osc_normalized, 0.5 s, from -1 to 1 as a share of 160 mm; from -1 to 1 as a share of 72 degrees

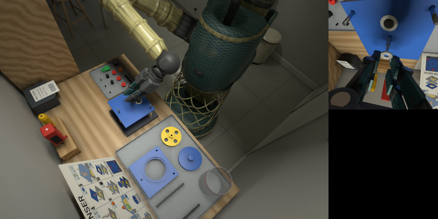R 624 -130 184, 53 -39 -75, 59 81 0, 22. Camera 916 192 879, -42 -22 -88, -60 80 9

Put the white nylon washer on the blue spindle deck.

[-0.001, -0.003, -0.033, 0.000, 0.000, 0.000, 0.63]
